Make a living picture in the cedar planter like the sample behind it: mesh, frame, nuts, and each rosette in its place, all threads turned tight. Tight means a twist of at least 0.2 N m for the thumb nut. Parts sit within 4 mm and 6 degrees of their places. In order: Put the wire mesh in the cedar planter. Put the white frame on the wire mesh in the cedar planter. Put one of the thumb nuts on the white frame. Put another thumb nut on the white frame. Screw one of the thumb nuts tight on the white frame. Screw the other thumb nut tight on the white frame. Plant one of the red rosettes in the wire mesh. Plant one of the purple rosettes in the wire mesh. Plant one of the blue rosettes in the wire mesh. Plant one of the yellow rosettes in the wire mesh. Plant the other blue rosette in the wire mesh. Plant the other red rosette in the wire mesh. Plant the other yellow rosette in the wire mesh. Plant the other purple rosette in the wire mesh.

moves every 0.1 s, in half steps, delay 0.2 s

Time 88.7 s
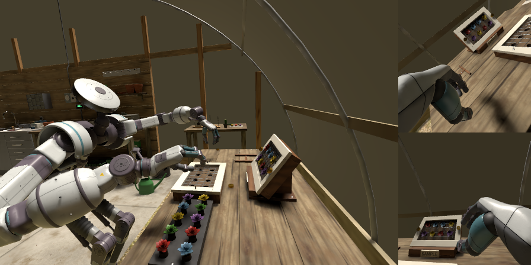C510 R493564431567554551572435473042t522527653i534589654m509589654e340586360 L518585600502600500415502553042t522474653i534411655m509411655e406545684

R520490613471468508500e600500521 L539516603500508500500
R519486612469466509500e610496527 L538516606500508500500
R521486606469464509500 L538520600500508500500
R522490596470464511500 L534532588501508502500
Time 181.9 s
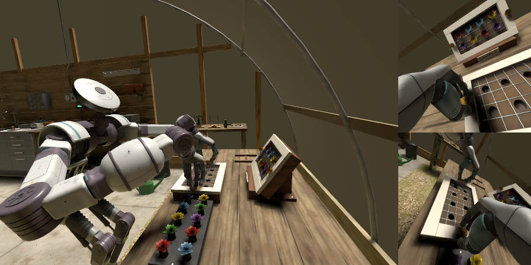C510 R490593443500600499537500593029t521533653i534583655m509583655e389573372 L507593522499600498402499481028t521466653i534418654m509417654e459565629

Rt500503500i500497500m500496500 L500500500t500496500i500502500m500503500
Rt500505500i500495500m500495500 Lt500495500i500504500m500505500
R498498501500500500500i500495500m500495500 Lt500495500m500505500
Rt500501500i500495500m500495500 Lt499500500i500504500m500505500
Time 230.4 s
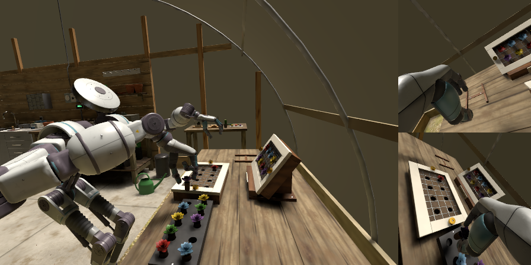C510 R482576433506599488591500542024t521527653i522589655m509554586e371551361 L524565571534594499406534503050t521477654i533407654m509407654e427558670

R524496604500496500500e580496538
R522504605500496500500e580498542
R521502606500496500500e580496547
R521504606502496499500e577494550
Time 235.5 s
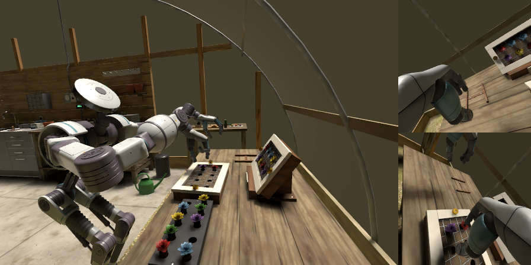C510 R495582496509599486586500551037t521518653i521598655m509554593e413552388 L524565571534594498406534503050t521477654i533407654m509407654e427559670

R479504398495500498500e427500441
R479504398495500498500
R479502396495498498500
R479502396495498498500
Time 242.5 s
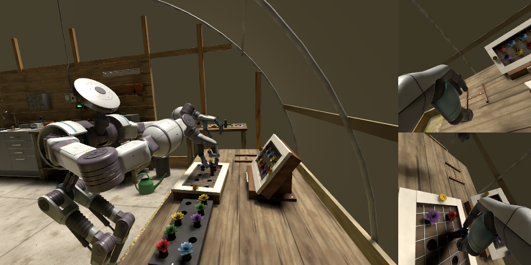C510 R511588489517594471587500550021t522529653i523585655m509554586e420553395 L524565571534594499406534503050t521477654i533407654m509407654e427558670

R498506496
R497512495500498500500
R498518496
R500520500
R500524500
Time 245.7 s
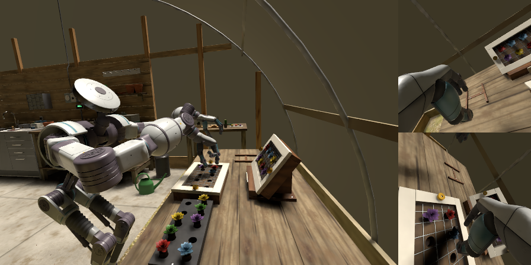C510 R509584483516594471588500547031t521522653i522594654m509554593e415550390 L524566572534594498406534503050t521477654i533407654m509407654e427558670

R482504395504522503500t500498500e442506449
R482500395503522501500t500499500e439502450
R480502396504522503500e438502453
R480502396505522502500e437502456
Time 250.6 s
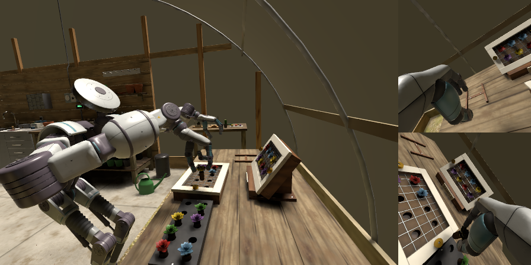C510 R497573445505597476598499520023t522527653i522587655m509554586e393547372 L524565571534594499406534503050t521477654i533407654m509407654e427558670

R493504605500480500500
R493502605500480500500
R493504605500480500500
R494506602502480499500e549500543
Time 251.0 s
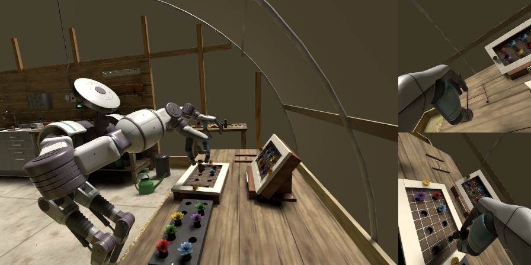C510 R496574467508597477594500534023t522527653i522587655m509554586e404547380 L524565571534594499406534503050t521477654i533407654m509407654e427558670

R495518590502480499500e542506539
R496528572500482500500e531510529
R497544547
R499550525
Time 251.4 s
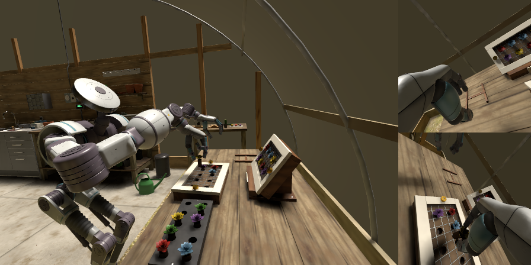C510 R495576488512597478588500547022t522527653i522587655m509554586e414548389 L524566571534594499406534503050t521477654i533407654m509407654e427558670

R498552510503500501500
R501534502
R500518500
hold
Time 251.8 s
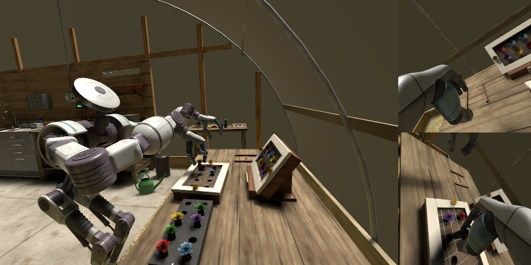C510 R495586493512597479587500550022t522527653i522587655m509554586e415553390 L524566571534594499406534503050t521477654i533407654m509407654e427558670

hold
hold
R499506498500498500500
R496514497
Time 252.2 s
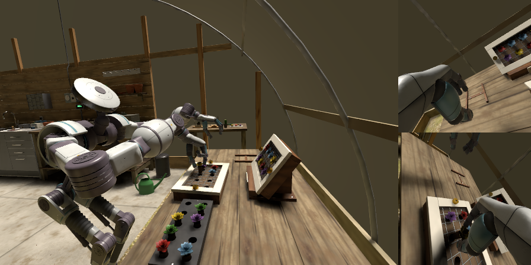C510 R495587493512597479587500550022t522527653i522587655m509554586e415554390 L524565571534594499406534503050t521477654i533407654m509407654e427558670

R496520497
R497522499
R500524500
R502526499e499508498
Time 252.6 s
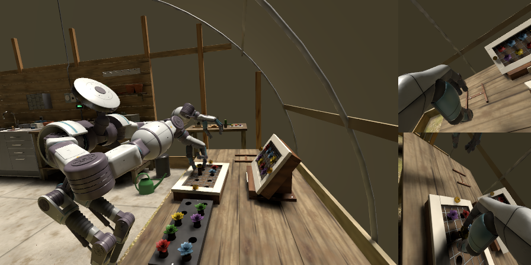C510 R494591493512597479586500550022t522527653i522587655m509554586e414556389 L524565571534594499406534503050t521477654i533407654m509407654e427558670

R502524499e499506498
R500522500e496508497
R500512500
hold
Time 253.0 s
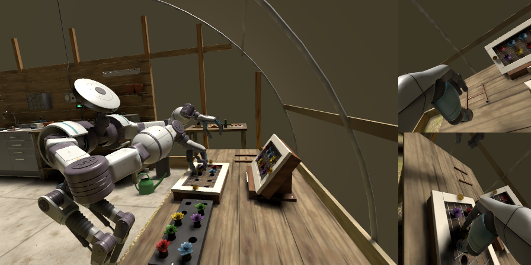C510 R494596493512597479586500550022t522527653i522587655m509554586e413558389 L524565571534594499406534503050t521477654i533407654m509407654e427558670

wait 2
Rm500500499
Rt500501500i500499500m500500499
Rt500499500i500501500m500500501
Rm500500501
Rt500499500i500501500
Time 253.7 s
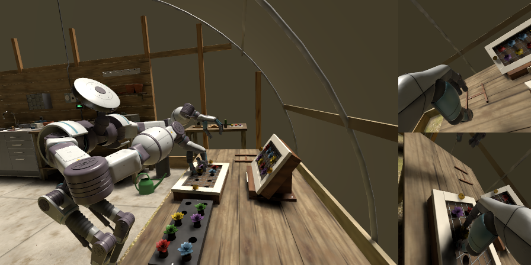C510 R494597492512597479586500550023t522527653i522587655m509554586e413558389 L524565571534594499406534503050t521477654i533407654m509407654e427558670

Rt500499500i500501500
Rt500496500i499503500
Rt500497500
hold
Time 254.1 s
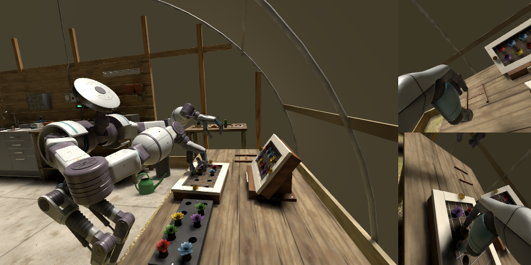C510 R494597492512597479586500550025t522526653i522589655m509554587e413558389 L524565571534594499406534503050t521477654i533407654m509407654e427558670

Ri500502500m500500503
R500498500m500500505
R500484500
R500464500m500500503
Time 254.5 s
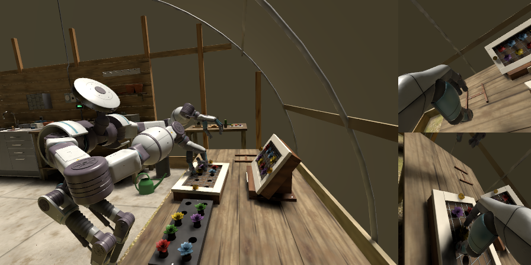C510 R494597492512597479586500550029t521523653i522592655m509554588e413558389 L524565571534594499406534503050t521477654i533407654m509407654e427558670

R499444498
R499434489t500499500i500501500
R496446453499498498500t500496500i500505500e472470472
R494468413497496499500t500495500i500506500e443482446
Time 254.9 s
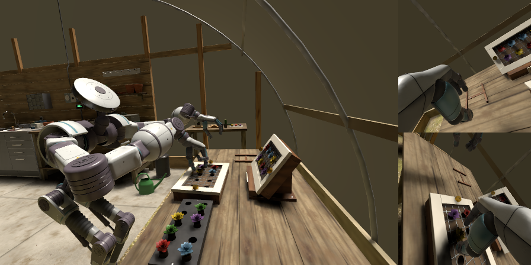C510 R494588492513597479586500551030t521523653i522592655m509554592e414554389 L524565571534594499406534503050t521477654i533407654m509407654e427558670

R491488390497494499500m500500501e423496434
R491498386e417504435
R492502387499496498500e419504443
R493504389497494499500e419504447
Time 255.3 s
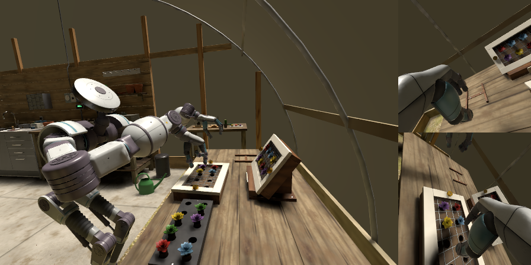C510 R493582474515597478585499553037t521519653i522598655m509554593e399552376 L524565571534594498406534503050t521477654i533407654m509407654e427558670

R492502387497494499500e420504453
R494500386497496499500e419502456
R492502387497496499500e425502464
R492502387497496499500e425500467
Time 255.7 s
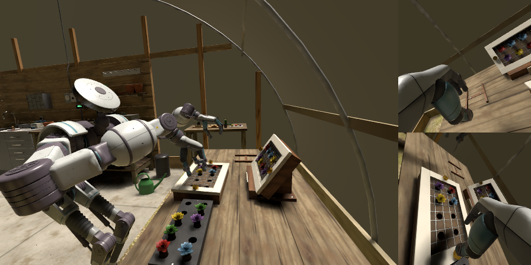C510 R491582450516596478583499556037t521518653i522598655m509554593e382553366 L524565572534594498406534503050t521477654i533407654m509407654e427559670

R492502387497496499500e430500473
R493502389497496499500e431500475
R493504389497494499500e438500480
R493504389e442500483
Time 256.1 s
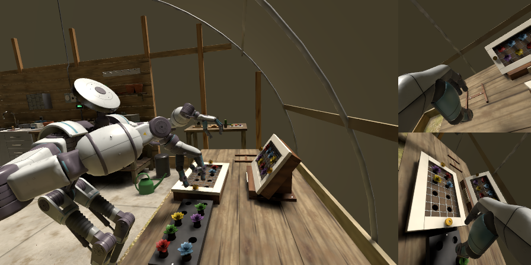C510 R489583426518595476581499559037t521518653i522598655m509554593e366553360 L524565571534594498406534503050t521477654i533407654m509407654e427558670

R492502387497496499500e448500486
R492502387497496499500e452500489
R492500387497494499500e457498491
R493500389
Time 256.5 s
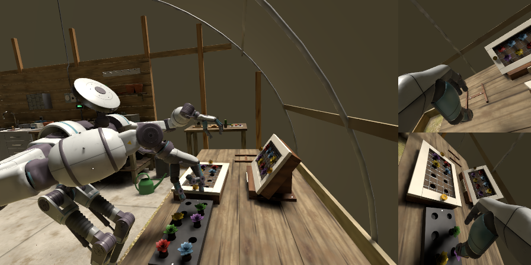C510 R488583402520595475578500562037t521518653i522598655m509554593e355553357 L524566571534594499406534503050t521477654i533407654m509407654e427558670

R491504390497496499500
R492504392497496499500
R493516403497496499500
R495526420497496499500
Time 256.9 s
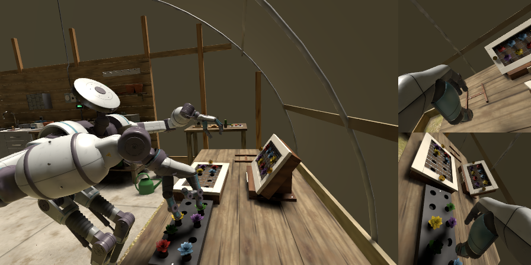C510 R486584378522594475576500565037t521518653i522598655m509554593e348553355 L524565571534594499406534503050t521477654i533407654m509407654e427558670

R497534450
R500530478e493500499
R500520496
hold
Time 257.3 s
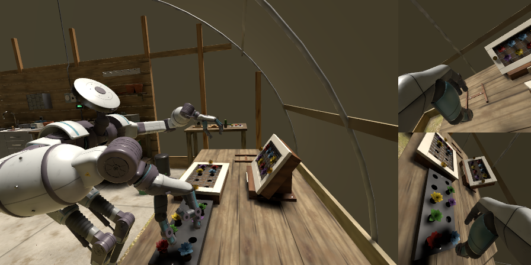C510 R485589364523594475574500567037t521518653i522598655m509554593e345554355 L524565571534594499406534503050t521477654i533407654m509407654e427558670

hold
hold
R500510500
R497520499499500498500
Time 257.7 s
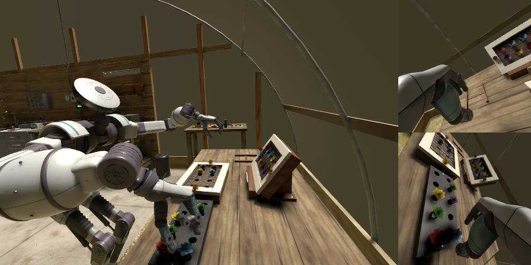C510 R485591363523594474575500567037t521518653i522598655m509554593e345554355 L524565571534594499406534503050t521477654i533407654m509407654e427558670

R497526499
R497526499
R500522500
R500520500
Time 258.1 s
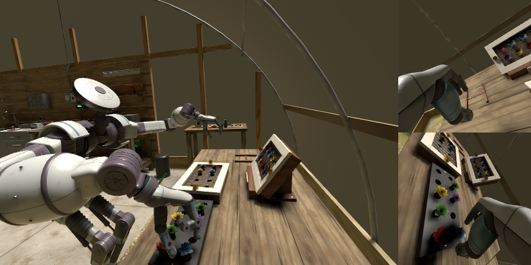C510 R485595363523594474575500567037t521518653i522598655m509554593e344555355 L524565571534594499406534503050t521477654i533407654m509407654e427558670

R500512500
R500504500
hold
Rt500505500i500497500
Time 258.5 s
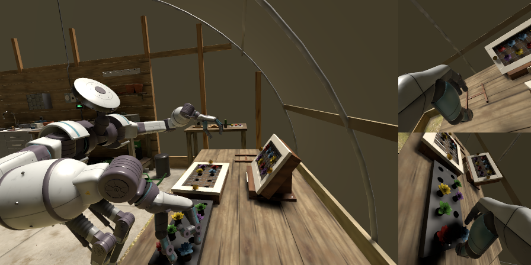C510 R484598363523594474575500567037t521518653i522598655m509554593e344556355 L524565571534594499406534503050t521477654i533407654m509407654e427558670

Rt500508500i500493500
Rt500511500i500490500
Rt500504500i500495500
Rt500503500i500495500
Rt500500499i500497500m500500499
Rt500502499i500496499m500500497
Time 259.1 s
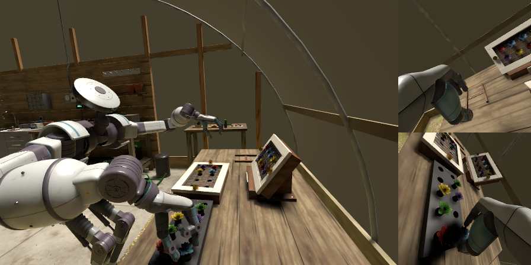C510 R485598363523594474575500567025t521527653i522591655m509554593e344556355 L524565571534594499406534503050t521477654i533407654m509407654e427558670

Rt501504499i501495499m500500496
Rm500500496
Ri500497500m500500496
Rt500504500
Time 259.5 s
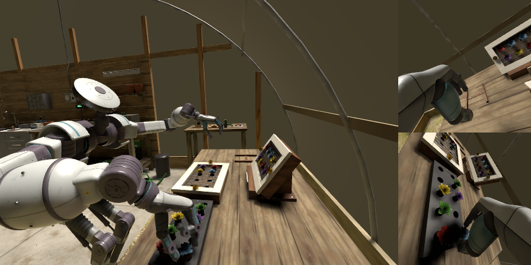C510 R485598363523594474575500567024t521526653i522588655m509554590e344556355 L524565571534594499406534503050t521477654i533407654m509407654e427558670

hold
hold
R500480500
R500456500
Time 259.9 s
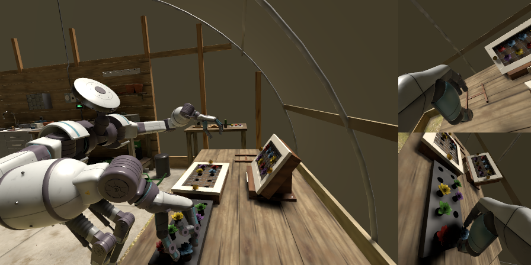C510 R485598363523594474575500567023t522528653i522589655m509554586e344556355 L524565571534594499406534503050t521477654i533407654m509407654e427558670

R501432502t500504499i501496499m500501499
R500418504e512480501
R503412514e519476502
R506418533500502500500e521480503
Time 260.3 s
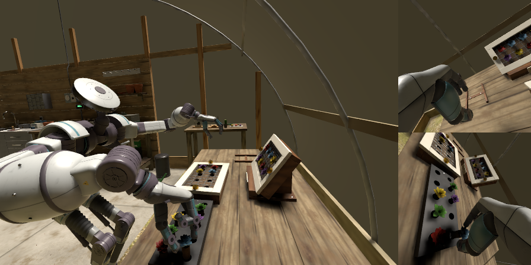C510 R485588363523594474575500567023t522528653i522588655m509555586e345553355 L524565571534594499406534503050t521477654i533407654m509407654e427558670

R513444565500504500500e527490504
R519470594500506500500e530492505
R521490608501506502500e535494507
R523498612500506500500
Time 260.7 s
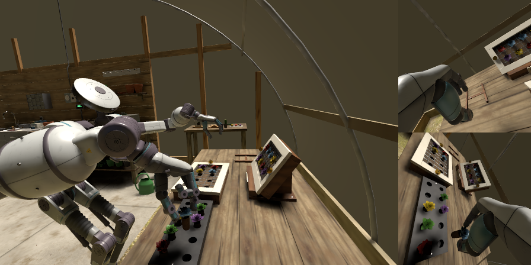C510 R486573373523594474576500565022t522528653i523588654m509555585e350550356 L524565571534594499406534503050t521477654i533407654m509407654e427558670

R522502610500506500500
R521504611500506500500
R521502611500506500500e555496515
R521504611500504500500e558494517
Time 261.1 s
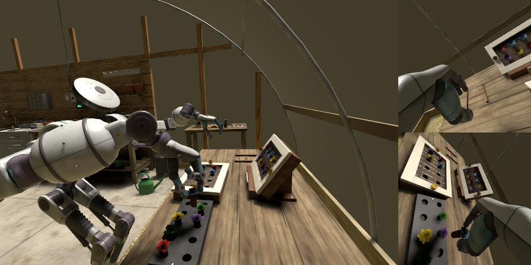C510 R491573397521594473579500561022t522529653i523587654m509555585e360550358 L524566571534594499406534503050t521477654i533407654m509407654e427558670

R521502611502504499500e565496523
R523502612502506499500e566498524
R522502610499506498500e575496532
R521502611499506498500e574496534
